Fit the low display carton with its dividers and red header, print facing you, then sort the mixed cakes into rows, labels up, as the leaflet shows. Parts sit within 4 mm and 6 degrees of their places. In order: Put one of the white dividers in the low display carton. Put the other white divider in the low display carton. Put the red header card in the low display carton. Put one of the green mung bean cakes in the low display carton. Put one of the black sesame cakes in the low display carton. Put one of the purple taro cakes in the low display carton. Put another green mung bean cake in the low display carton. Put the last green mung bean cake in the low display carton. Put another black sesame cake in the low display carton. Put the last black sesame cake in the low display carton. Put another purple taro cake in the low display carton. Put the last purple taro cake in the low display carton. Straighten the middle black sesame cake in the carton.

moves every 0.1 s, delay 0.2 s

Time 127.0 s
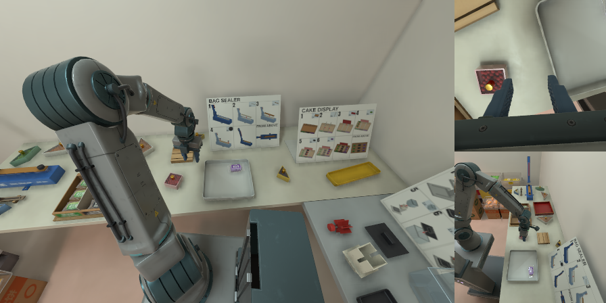C546 R457644376500600500598500480046e444532309 E414546

R561500515500541500500
R561501516500541500500
R559506516501540499500
R555514514501538499500
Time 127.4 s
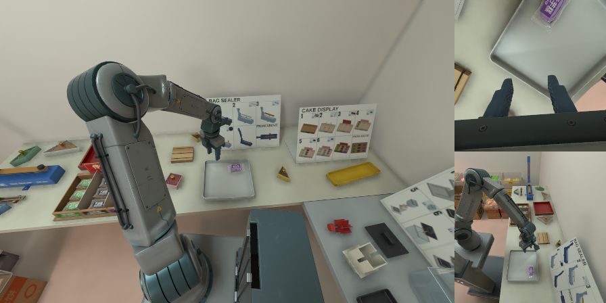C546 R482644382500600500570500429046e448538320 E414546

R541528510500528499500
R526539507500518500500e509529531
R511539503
R504530501501502500500
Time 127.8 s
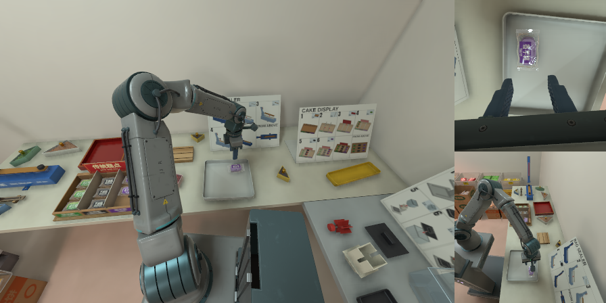C546 R507649389500600500520500402046e453548334 E414546

R501516499
R499506500
R499500500
hold
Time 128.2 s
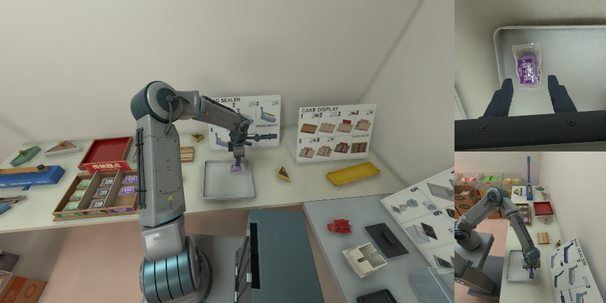C546 R510662390500600500513500401046e455555341 E414546

hold
R500510500500501500504
R500521501
R500528501
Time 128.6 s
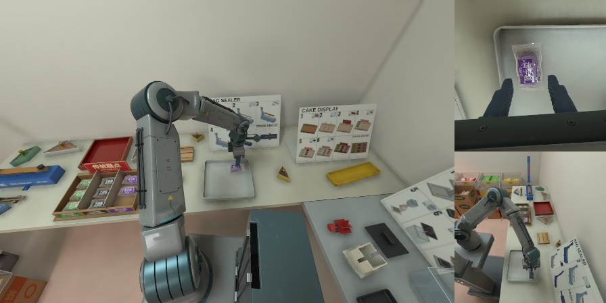C546 R510662390500600500513500401046e455555341 E414546

R500528501
R499524500
R500520500
R500511500
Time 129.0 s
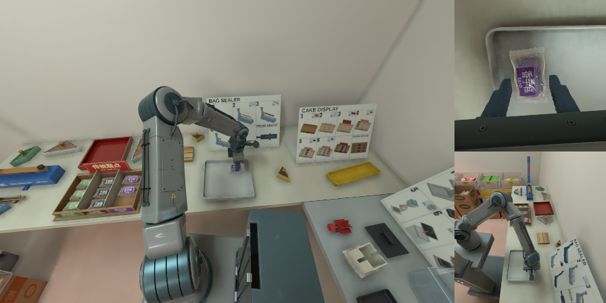C546 R510673390500600500512500401050e457560345 E414546

R500504500
hold
hold
R500500500500500500486
hold
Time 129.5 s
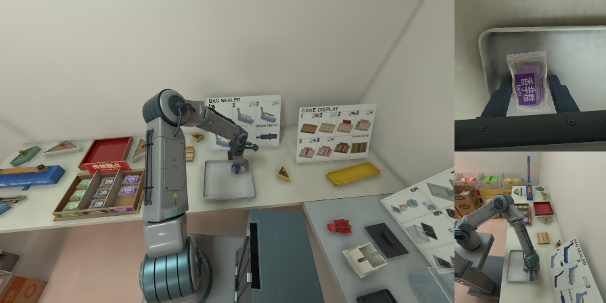C546 R510677390500600500512500401050e458563347 E414546

hold
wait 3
R500485500
R500469500
R500451500
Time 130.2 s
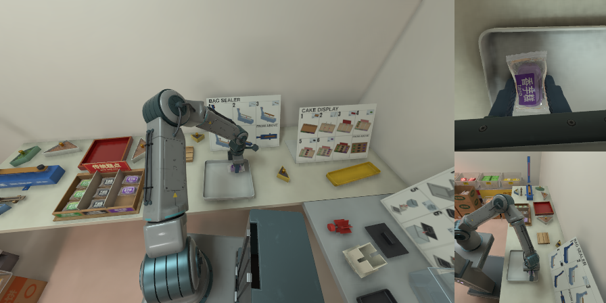C546 R510677390500600500512500401038e458563347 E414546

R498443499500499500500
R489438496500493500500
R477443491500485500500
R462460486500475500500
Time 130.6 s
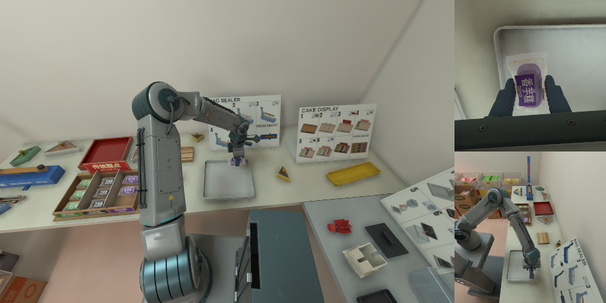C546 R509660390500600501512501401038e455554340 E414546

R452480482500467500500e483472462
R446493480500464501500
R446498480500463501500
R446500480500463501500
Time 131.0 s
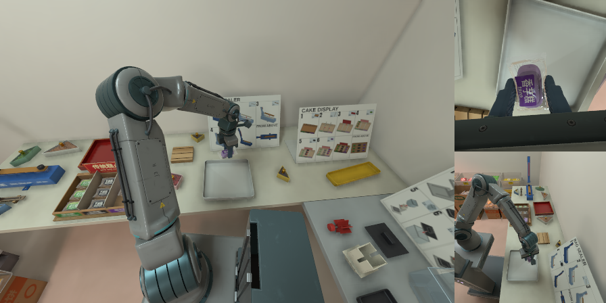C546 R496643385500600501543501409038e449540325 E414546

R446500480500463501500
R445500480500464501500
R446500480500464501500
R446500479500464502500
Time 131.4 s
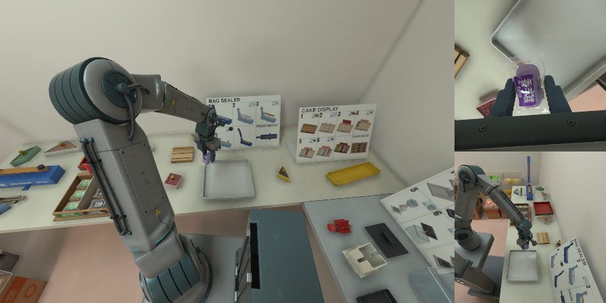C546 R474643376498600501582502443038e447532311 E414546

R446500479500464502500
R446499479499464502500
R446499480499463501500
R446500480499464501500
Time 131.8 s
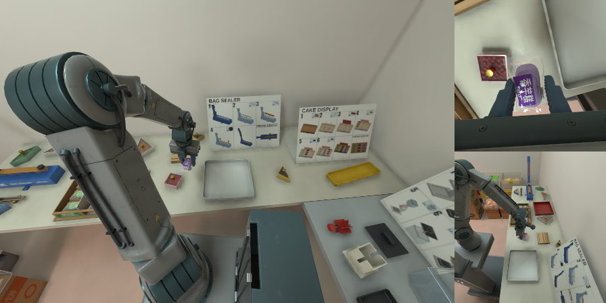C546 R452643368496600501599504490038e446528301 E414546

R446500479499464501500
R446500479499464501500
R446500479499463502500
R447500479499464501500
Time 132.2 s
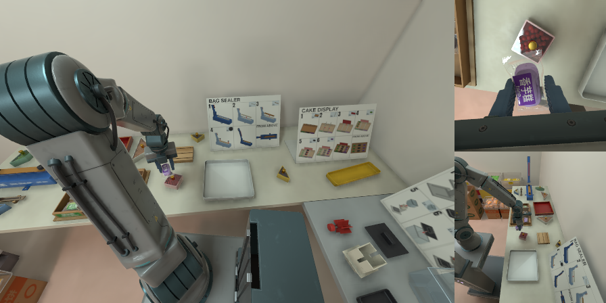C546 R431643359496600497591505540038e444527296 E414546

R447500479499464501500
R446500480499464501500
R446501480498464501500
R447506479498464501500
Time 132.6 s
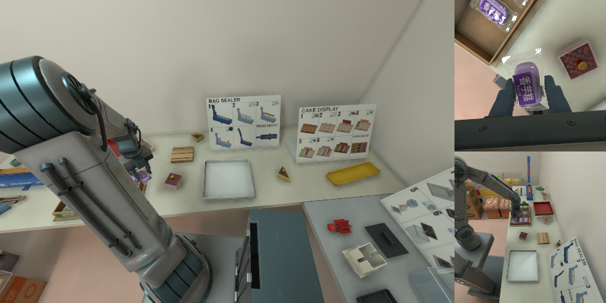C546 R409643351497600495560506580038e440527294 E414546

R451513481499466501500
R464528485499475500500
R477539491499485500500
R490540496500493500500
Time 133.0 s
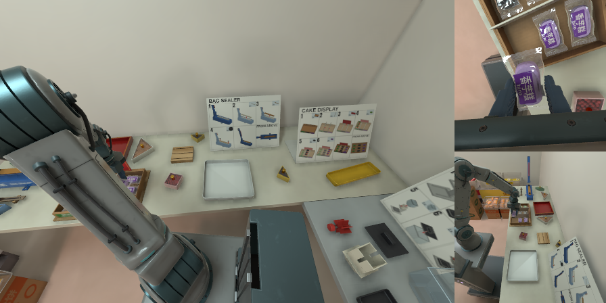C546 R388645342500600492514508599038e431531295 E414546

R497530499
R501516500500500501500
hold
hold
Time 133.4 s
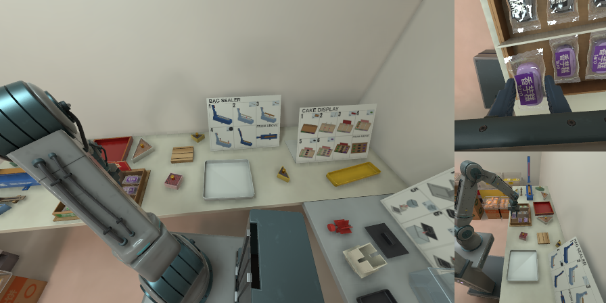C546 R382659340502600491499509600038e422538300 E414546

hold
hold
R500511500500499500500
R500523500500497500500
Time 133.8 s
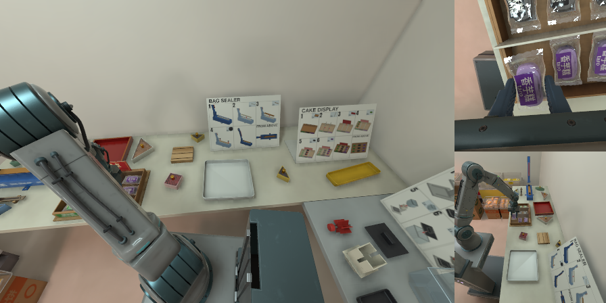C546 R382661340501600491499509600038e422538302 E414546

R500532500500497500500
R500531500500497501500
R501525499
R501518500
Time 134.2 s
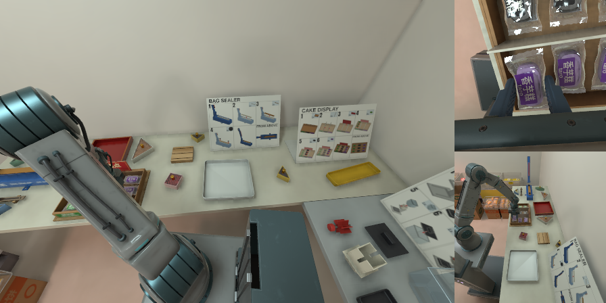C546 R382669340501600491496509600038e419542305 E414546

R500510500
hold
hold
hold
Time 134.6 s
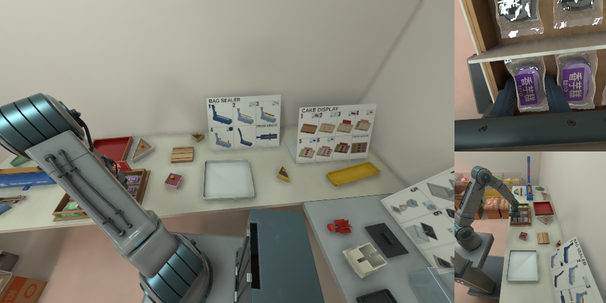C546 R382677340501600491495509599038e415546309 E414546

R500500500500500500508
hold
hold
hold
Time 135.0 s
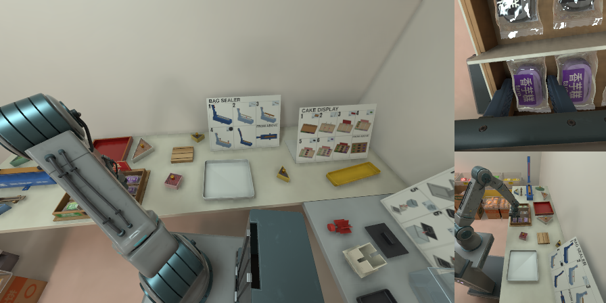C546 R382677340500600491495509599046e415546309 E414546

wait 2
R500489501
R500477502
R499463502501500500500
R499456501502500500500e515479476
R499449501503500500500
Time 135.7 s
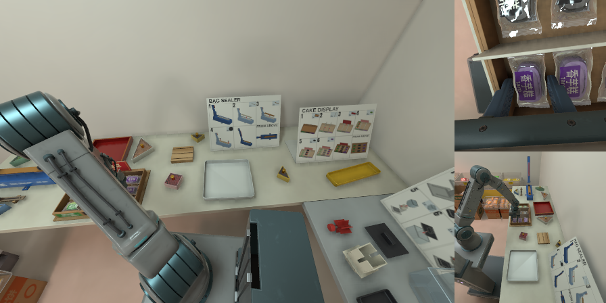C546 R382674340500600491495509599046e418544307 E414546

R500446500504500500500
R501448500504500500500
R501455500504500500500
R500465500503500500500
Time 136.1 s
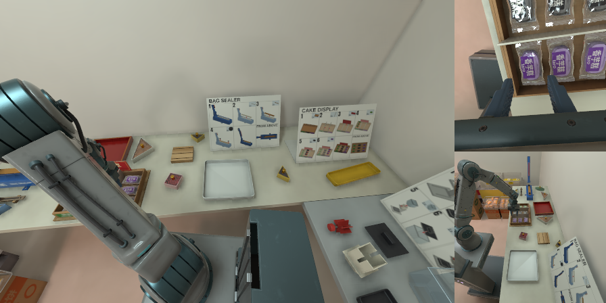C546 R382653341500600495495505600046e425534297 E414546

R499475500502500500500
R499487500
hold
hold
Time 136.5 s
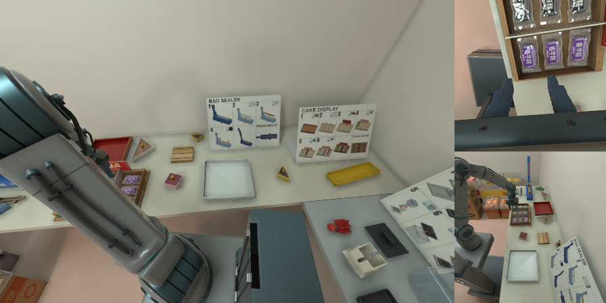C546 R382638341499600500495500600046e433529290 E414546

hold
R487503505
R473505511
R456508518500499499500
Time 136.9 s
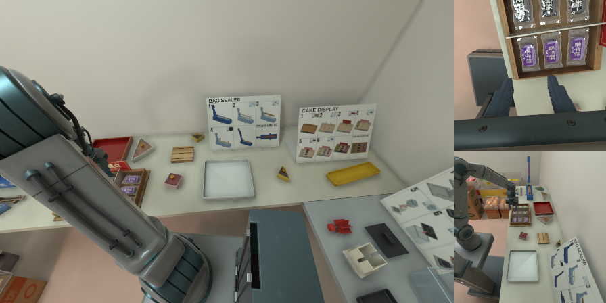C546 R382637341500600500495500600046e433529290 E414546

R447511522501498500500
R445518522501498500500
R452526519
R470536512500499500500
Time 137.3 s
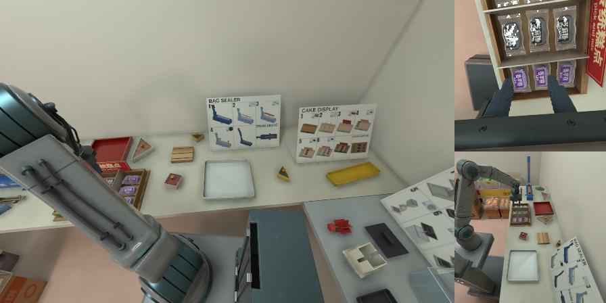C546 R364640348500600500493500600046e422536296 E414546

R488543505
R499540501
R501531500500500501500
R500517500
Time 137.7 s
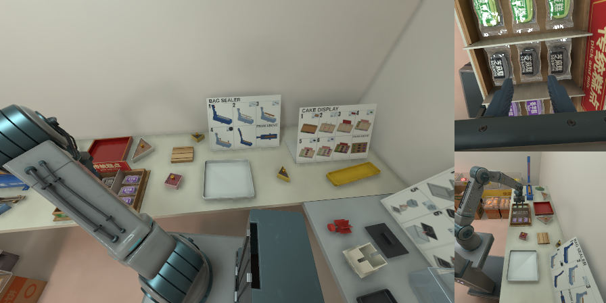C546 R353655352501600500492500600046e409548303 E414546

hold
hold
hold
hold
R500510499
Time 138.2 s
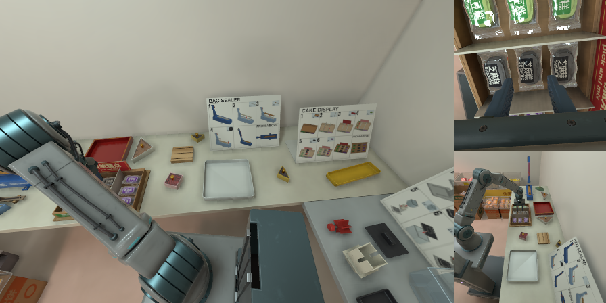C546 R353661352500600500492500600046e406552305 E414546

R501521499
R501527499
R501524500
R500520500
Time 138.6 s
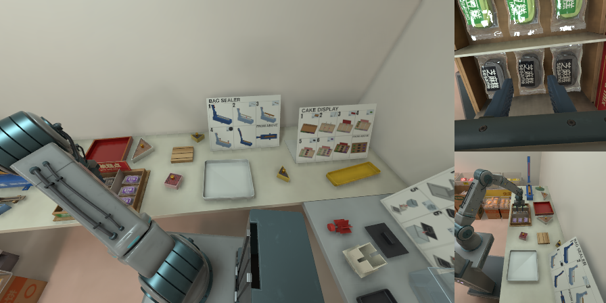C546 R353667352500600500492500600046e405553306 E414546

R500516500
R500509501
hold
hold
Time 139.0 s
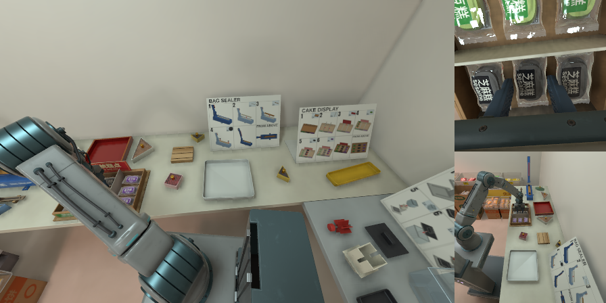C546 R353674352500600500492500600046e403558308 E414546

hold
R500500499500500500486
hold
hold
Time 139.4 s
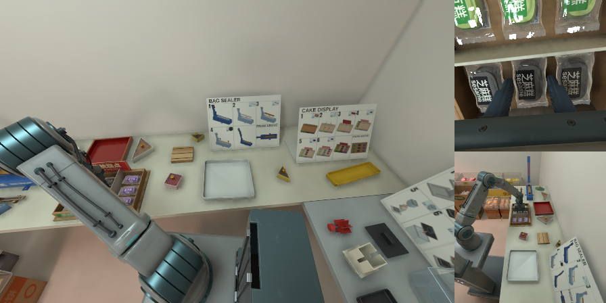C546 R353675352500600500492500600042e402558308 E414546

hold
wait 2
R500500500500499500500
R501500501
R501500501500499500500
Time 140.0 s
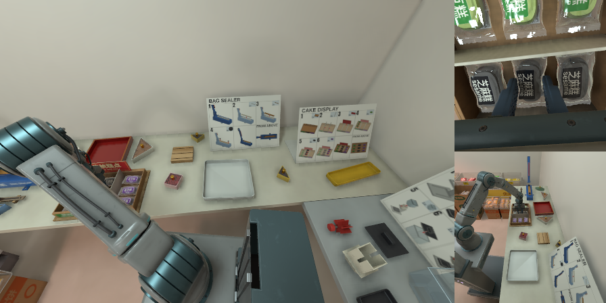C546 R353675351500600500492500600033e402558308 E414546

R501500500500499500500
hold
R501500500500499500500
hold
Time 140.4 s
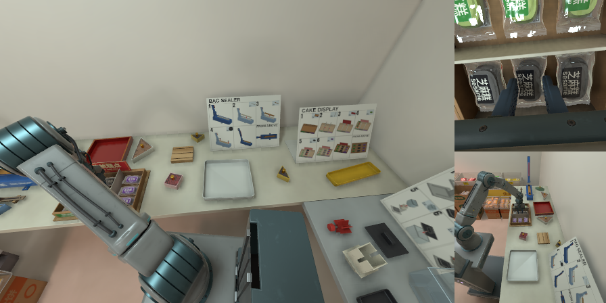C546 R354675352500600500490500600033e403558308 E414546

hold
hold
R500500500500500500513
hold
hold
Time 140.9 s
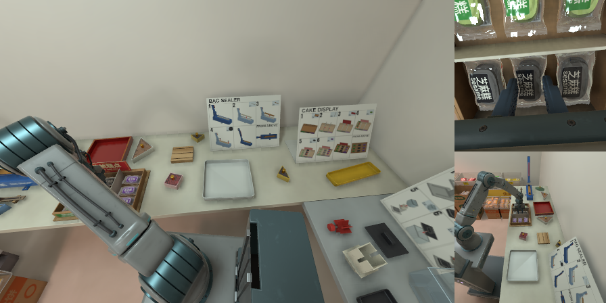C546 R354675352500600500490500599033e403558308 E414546

hold
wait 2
R500486500
R500470500
R500452500
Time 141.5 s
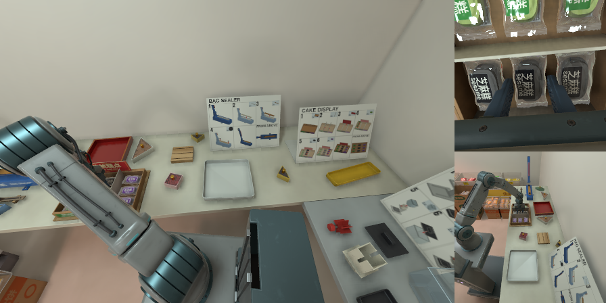C546 R354674352500600500490500599046e403558308 E414546

R500444500
R499439500
R500441500
R500453500
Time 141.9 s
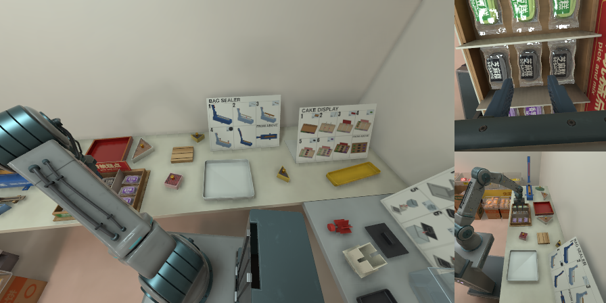C546 R354655352500600500490500599046e408550304 E414546

R500467500
R500483500
hold
hold
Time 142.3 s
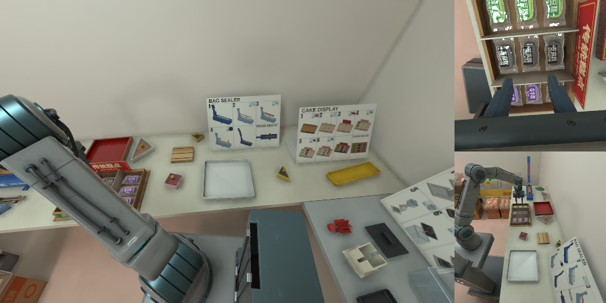C546 R354637352500600500490500599046e414543300 E414546

hold
hold
hold
hold
